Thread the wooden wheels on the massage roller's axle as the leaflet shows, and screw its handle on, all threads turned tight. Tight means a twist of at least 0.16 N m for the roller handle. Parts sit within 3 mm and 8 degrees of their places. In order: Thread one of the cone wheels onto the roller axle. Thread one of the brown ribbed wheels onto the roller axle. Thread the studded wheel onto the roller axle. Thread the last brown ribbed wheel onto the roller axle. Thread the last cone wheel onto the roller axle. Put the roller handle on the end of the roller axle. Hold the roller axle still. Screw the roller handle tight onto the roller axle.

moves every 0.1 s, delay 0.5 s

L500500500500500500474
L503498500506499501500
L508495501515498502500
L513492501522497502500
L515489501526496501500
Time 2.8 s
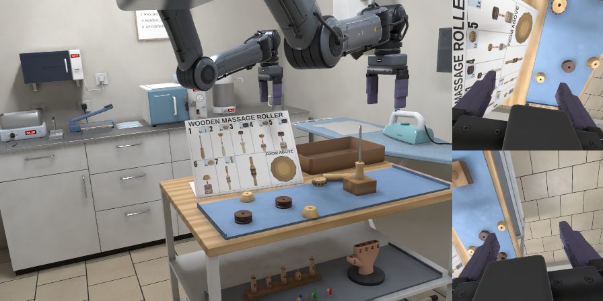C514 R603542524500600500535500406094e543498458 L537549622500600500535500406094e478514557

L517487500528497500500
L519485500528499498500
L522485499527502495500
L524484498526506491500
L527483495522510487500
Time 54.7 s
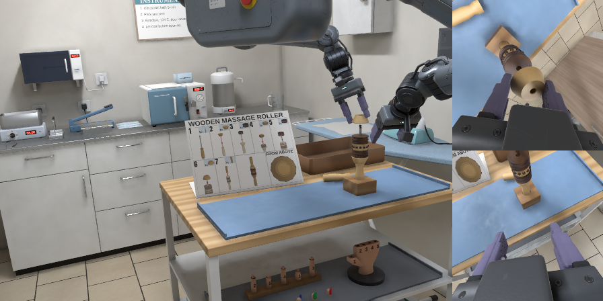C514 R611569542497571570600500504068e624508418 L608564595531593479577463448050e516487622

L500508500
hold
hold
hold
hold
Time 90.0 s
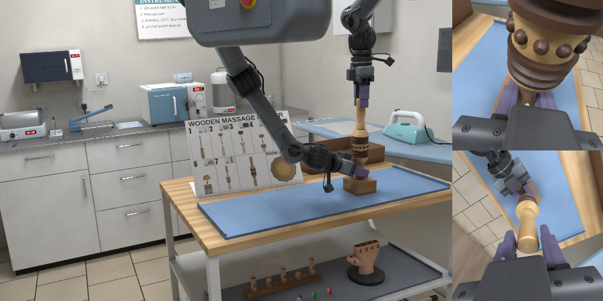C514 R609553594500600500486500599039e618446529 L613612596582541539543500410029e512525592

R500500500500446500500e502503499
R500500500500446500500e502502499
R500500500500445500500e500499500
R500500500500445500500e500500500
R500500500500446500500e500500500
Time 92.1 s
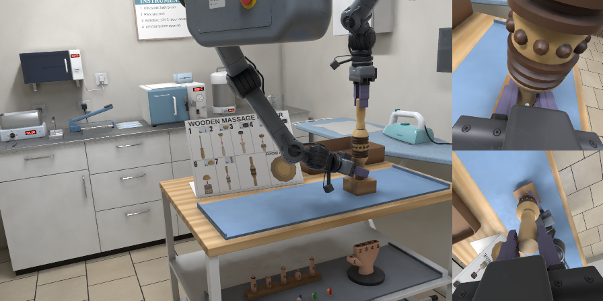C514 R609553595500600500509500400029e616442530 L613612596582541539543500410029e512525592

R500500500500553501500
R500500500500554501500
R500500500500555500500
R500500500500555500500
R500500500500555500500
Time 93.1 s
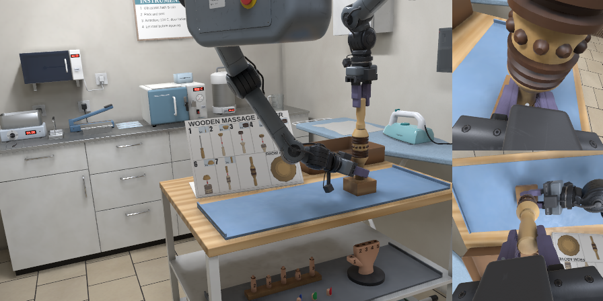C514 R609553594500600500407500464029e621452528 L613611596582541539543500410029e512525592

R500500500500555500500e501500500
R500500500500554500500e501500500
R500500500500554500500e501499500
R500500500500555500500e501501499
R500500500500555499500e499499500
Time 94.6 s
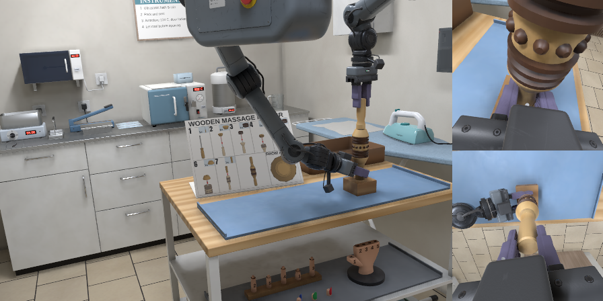C514 R609553594500600500593500538029e623457527 L613611596582541539543500410029e513525592

R500500500500550500510
R500500500500531500509
R500500500500511500500
hold
hold
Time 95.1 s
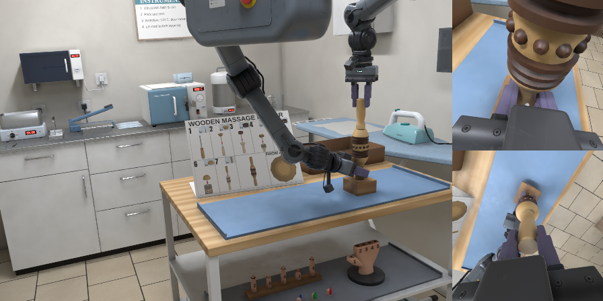C514 R609553595500600500579500438029e623459527 L613611596582541539543500410029e513525592

hold
hold
hold
R500500500500479500500e499491502
R500500500500458500500
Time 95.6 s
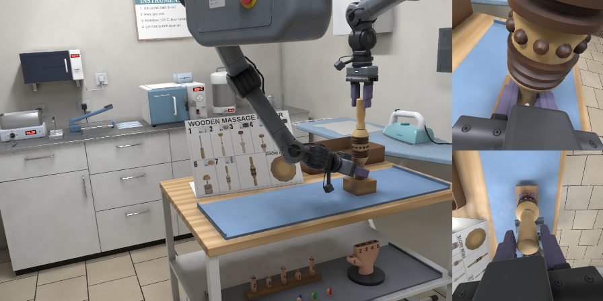C514 R609553594500600500550500413038e623463526 L613612596582541539543500410029e512525592

R500499501500451500500
R499500500500451500500
R499500500500451500500
R500500500500451500500e495484503
R501500500500450500500
R500499500500450500500
R500500500500451500500
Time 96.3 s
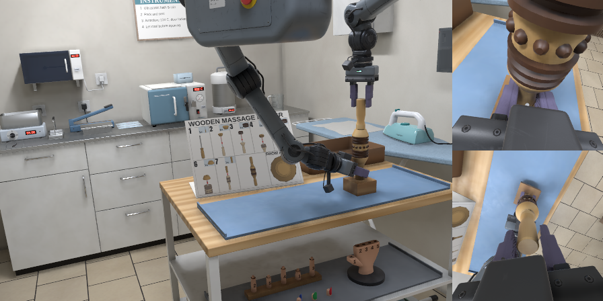C514 R609553595500600500580500440038e623459527 L613612596582541539543500410029e512525592

R500500500500451500500
R500500500500451500500e493485503
R500499500500450500500e495489502
R500500500500451500500e499497500
R500500500500455500500
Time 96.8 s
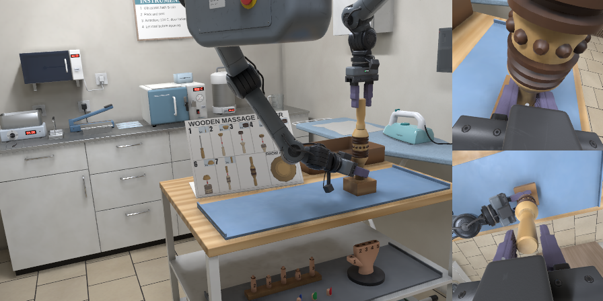C514 R609553595500600500592500539038e621451528 L613612596582541539543500410029e512525592

R500500500500471500500
hold
hold
R500500500500500500480
hold
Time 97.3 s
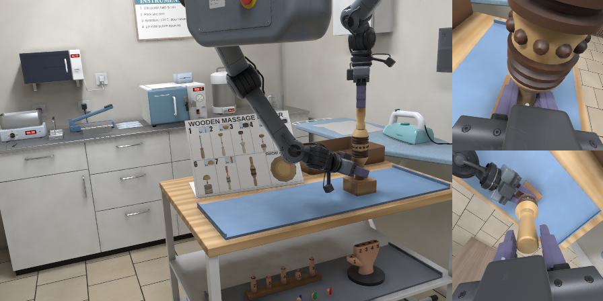C514 R609553595500600500531500595038e618446530 L613612596582541539543500410029e512525592

hold
hold
R500500500500504500500
R500500500500521500500
R500500500500538500500
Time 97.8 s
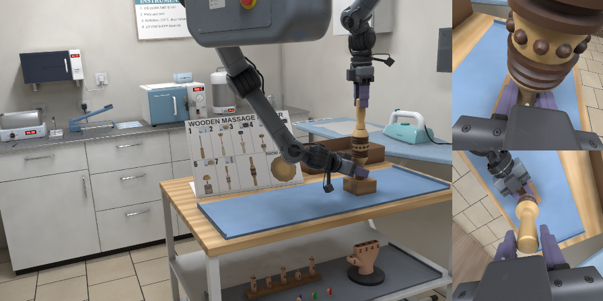C514 R609553595500600500496500600038e617445530 L613612596582541539543500410029e512525593

R500500500500546500500
R501500500500547500500
R501500500500547500500
R500500500500548500500
R500500501500548500500
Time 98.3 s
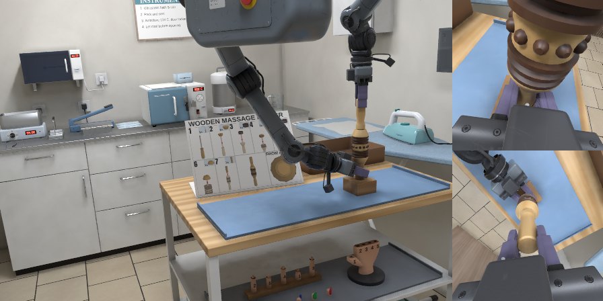C514 R609553594500600500518500598029e618446530 L613611596582541539543500410029e512525593

R500500501500547500500e502511498
R500500500500547500500e502502500
R500500500500546500500
R500500500500539499500e500499500
R500500500500531499500 Le500500500
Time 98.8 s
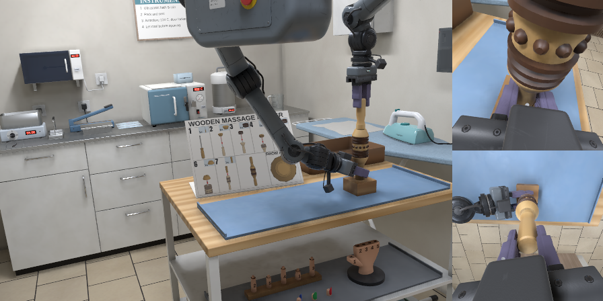C514 R609553594500600500589500546029e622455528 L613611596582541539543500410029e512525593

R500500500500528500500
R501500500500528500500
R500501499500528500500
R500500500500528500500
R500501500500529500500
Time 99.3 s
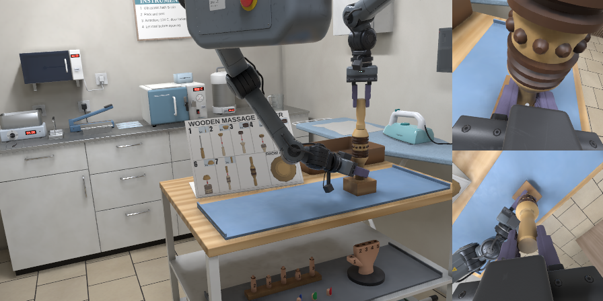C514 R609553595500600500595500468029e622457527 L613611596583541539543500410029e512525593

R500501500500527500500
R500501499500516500500
R500501500500506500500
hold
hold
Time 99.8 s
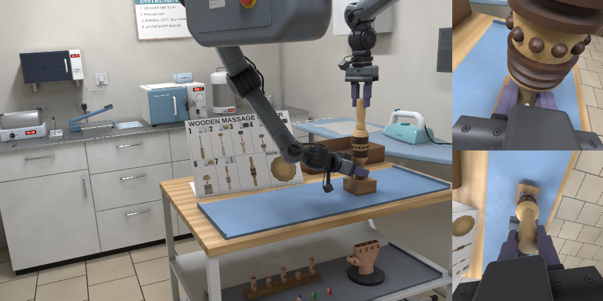C514 R609553595500600500566500425029e623460527 L613612596583541538542500409029e512525593

R500501499500501500525
hold
hold
R499500500
hold
hold
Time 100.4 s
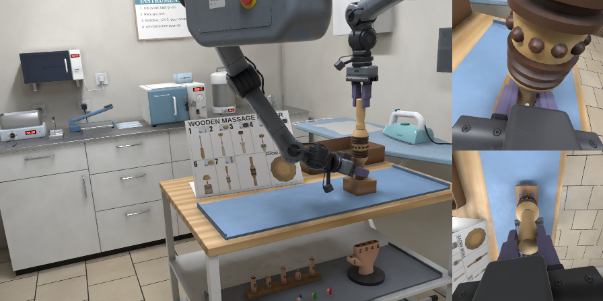C514 R609553595500600500550500414029e623462527 L613612596583541538542500409029e512525593

hold
hold
R501483500500500500506e502487498 L500500500500500500531
R502468497501500500500 L498500499
R510471483504500503500e531493472 L488500494
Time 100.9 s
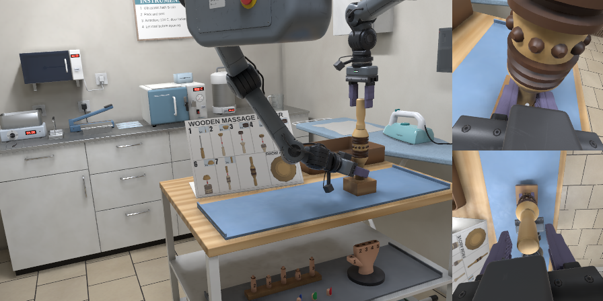C514 R609553594500600500550500413054e623462526 L613612596582541539543500410029e512525592

R518482468508500505500e549514449 L476499487
R523489458511500506500e553520434 L463498480
R523494457512500507500e546509430 L457494477
R520497462510500506500e533498437 L458487479e472501514
R515497471507500505500e521497451 L464480482e471500512
R507499484504500503500 L471481487
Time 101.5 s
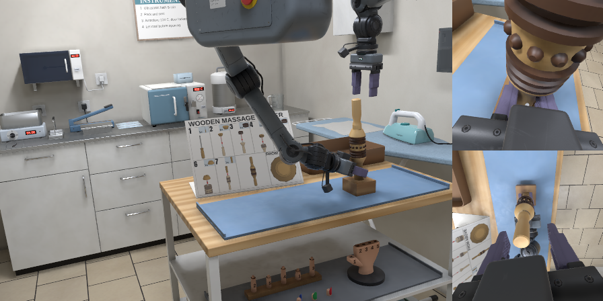C514 R613542590497600504550505413060e629458521 L611611596582540540543500410029e512525593

L480485491
R501500501 L490492496
hold
L500500500
hold
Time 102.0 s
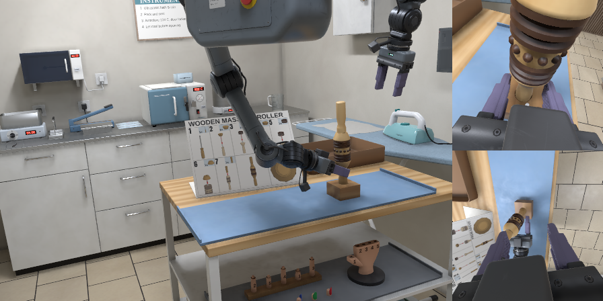C514 R622539570488597522548525416060e650462487 L590604585582542539543500410057e498525599

L500500500
hold
hold
hold
hold
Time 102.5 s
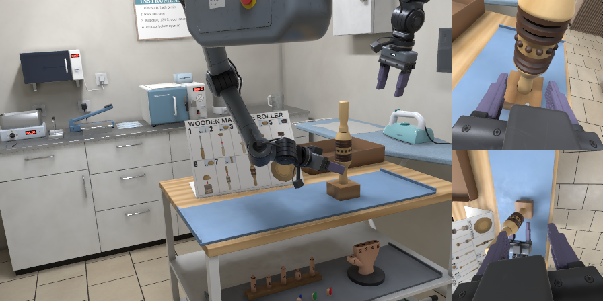C514 R623539570488597523548526416060e651462485 L586601583582541539543500410060e495524601

hold
hold
hold
hold
hold
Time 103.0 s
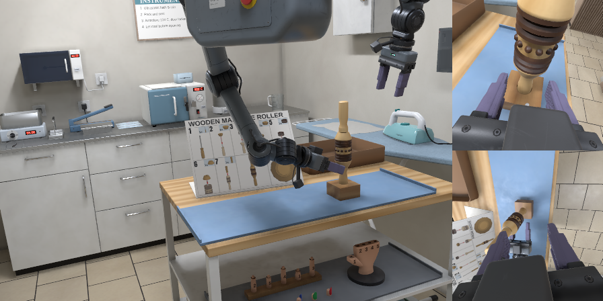C514 R623539570488597523548526416060e651462485 L586601583582541539543500410060e495524601

L498502500499500501484
L491512497497502506500
L484523495495504512500
L482530494493504515500e494490512
L484532494492504516500
L493530497494503514500
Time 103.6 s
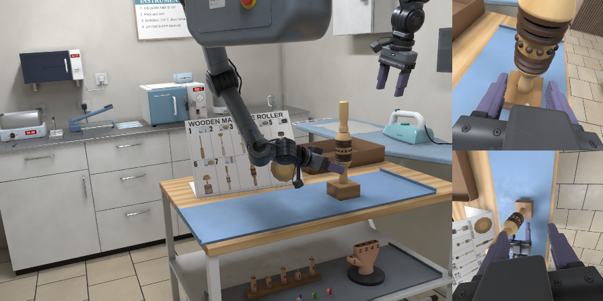C514 R623539570488597523548526416060e651462485 L586601583582541539543500410060e495524601

L501527501495503512500
L508518502496502508500
L509508505
L510503505
L512501505500500501500e509498501
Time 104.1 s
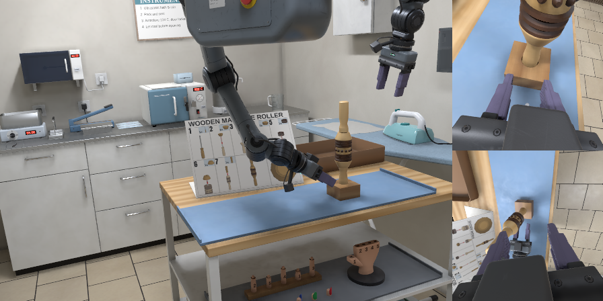C514 R623539570488597523548526416060e651462485 L579614581574561530538500407044e492521605

L518498508e511498501
L523497512e511498500
L524497512
R501499500 L524497511
L523497512
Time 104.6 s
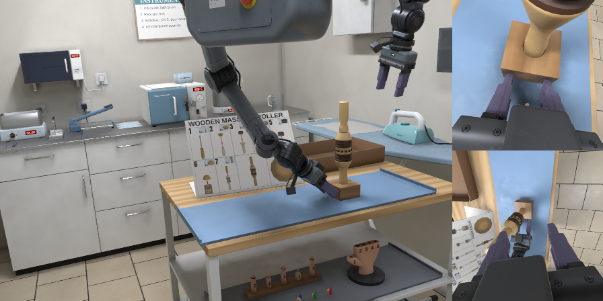C514 R623539570488597523548526416060e651462485 L581622582566570525535500406044e494521605

L523497512
L523497512
L522496511
L516496508
L510497505
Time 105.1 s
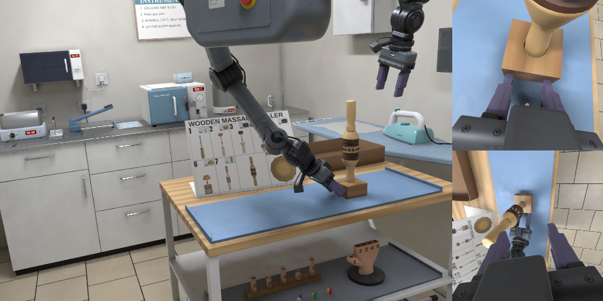C514 R622539570488597523548526416060e651462485 L588623585565572524535500406044e499520605

hold
hold
L494495498e496497504
L483492494500500499516e489495509
L473486490
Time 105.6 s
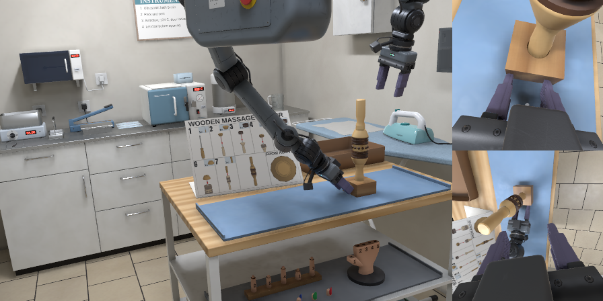C514 R622539570488597523548526416060e651462485 L596623590565571525535500406044e503520603

L470478488
L472472489
L475471490e481486515
L480475492
L486482494
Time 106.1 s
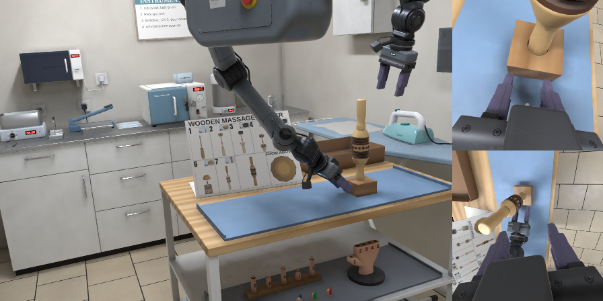C514 R623539570488597523548526416060e651462484 L593621589566571525535500406044e501519605

L493490497
hold
hold
L500500499
hold
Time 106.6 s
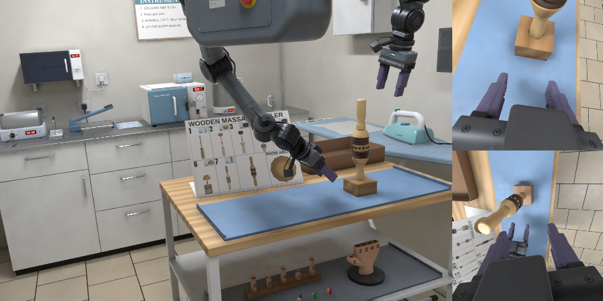C514 R623539570488597523548526416060e651462484 L579607583566571525535500406060e489512614

hold
hold
hold
hold
hold
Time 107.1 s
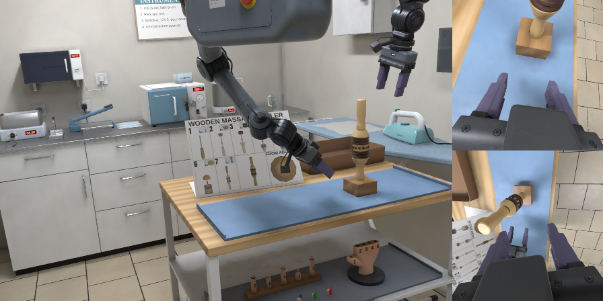C514 R623539570488597523548526416060e651462485 L577605582566571525535500406060e488512614

hold
hold
hold
hold
hold
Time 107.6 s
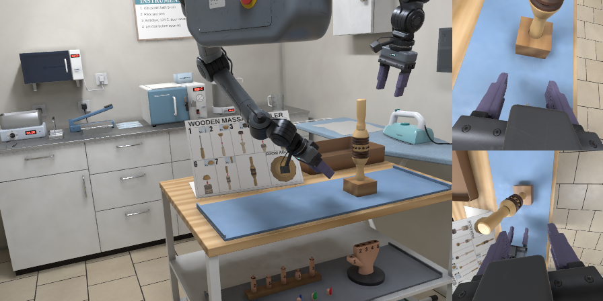C514 R623539570488597523548526416060e651462485 L577605582566571525535500406060e487512614

hold
hold
hold
hold
hold
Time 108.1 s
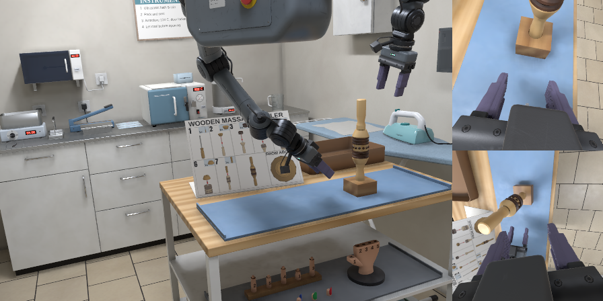C514 R623539570488597523548526416060e651462485 L577605582566571525535500406060e487512614

done
